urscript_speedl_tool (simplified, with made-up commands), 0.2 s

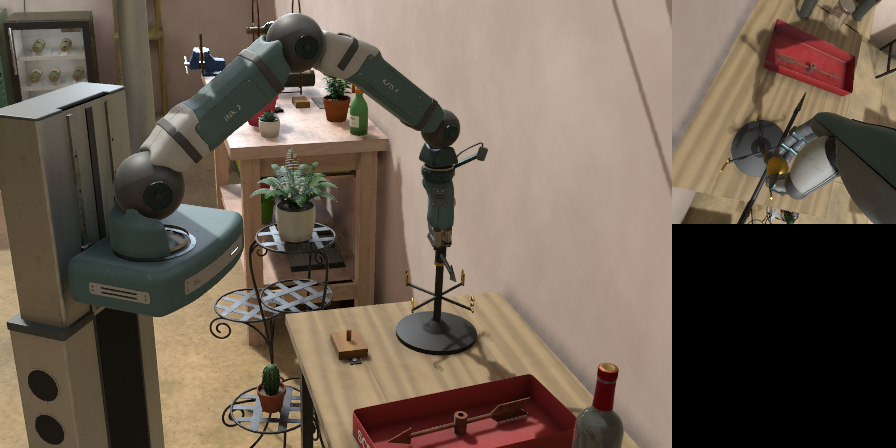R 224 656 1556, 10 80 60, -12 60 -79, 24, tips 14 27 124, 23 65 125, 7 67 124. Base. Camera 897, 0 38 93, 100 0 0

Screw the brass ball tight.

speedl(in_tool([-0.009, 0.001, 0.000, 0.00, 1.18, 1.61]), a=5)
rq_move(232)
set_thumb([0.000, 0.000, 0.000])
set_index([0.000, 0.000, 0.000])
set_middle([0.000, 0.000, 0.000])
set_base([0.000, 0.000, 0.00])
